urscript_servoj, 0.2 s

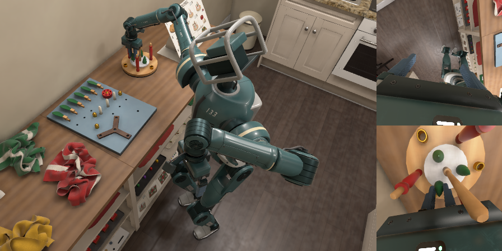R joints 27 113 -70 73 -55 61 96, 187 -721 88, 0 0 -100, -64 77 0, 20. L joints -5 133 38 98 -41 106 -147, 333 303 449, 0 0 -100, 0 -100 0, 110. Torso joints 425. Base. Camera 581 668 1232, -32 -54 -78, -90 43 8
servoj([0.4782, 1.9652, -1.2276, 1.2800, -0.9549, 1.0581, 1.6670]) # right
rq_move(208) # right
servoj([-0.0934, 2.3291, 0.6621, 1.7090, -0.7107, 1.8472, -2.5716]) # left
rq_move(0) # left
set_torso([0.425])
set_base([0.000, 0.000, 0.0000])

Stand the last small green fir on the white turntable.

servoj([0.4777, 1.9577, -1.2389, 1.2787, -0.9531, 1.0456, 1.6638]) # right
rq_move(255) # right
set_base([0.000, 0.000, 0.0001])
